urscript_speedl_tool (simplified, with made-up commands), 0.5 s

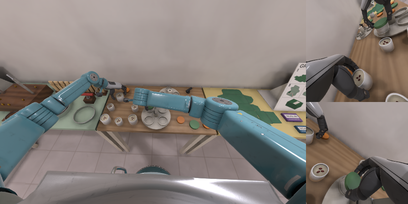R -23 519 371, 2 100 0, 32 0 95, 55, tips 15 10 125, 22 80 125, 4 80 125. L -236 550 468, 0 100 0, -81 0 -59, 67, tips 15 -6 125, 21 -87 126, 4 -87 125. Base. Head 2 53. Camera 1372, 0 80 60, 100 0 0

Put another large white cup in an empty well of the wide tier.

right: speedl(in_tool([-0.001, -0.001, -0.026, -0.01, 0.04, -0.02]), a=5)
right: rq_move(77)
right: set_thumb([0.000, -0.010, 0.000])
right: set_index([-0.002, 0.017, 0.000])
right: set_middle([0.000, 0.016, 0.000])
left: speedl(in_tool([0.000, 0.000, 0.000, 0.00, 0.00, 0.00]), a=5)
left: rq_move(77)
left: set_thumb([0.000, 0.000, 0.000])
left: set_index([0.000, 0.000, 0.000])
left: set_middle([0.000, 0.000, 0.000])
set_base([0.000, 0.000, 0.000])
set_head([0.00, 0.00])
